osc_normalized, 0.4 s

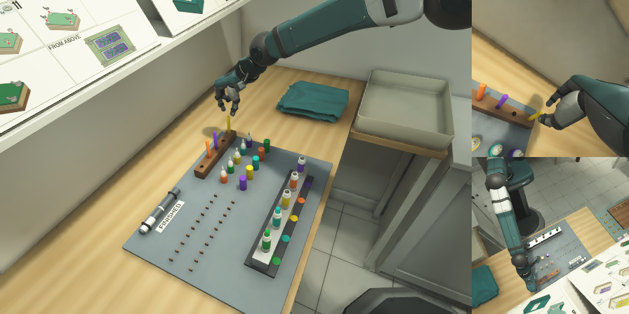R 809 -134 931, 3 0 -100, 98 -20 3, 11, tips 15 29 125, 15 65 126, 7 44 74. Camera 434 451 1383, 38 -62 -68, -87 -49 -4

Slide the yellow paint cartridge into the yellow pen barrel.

[0.005, -0.006, -0.002, 0.005, 0.004, 0.001, 0.76, 0.000, 0.000, 0.000, 0.000, 0.000, 0.000, 0.000, 0.000, 0.000]
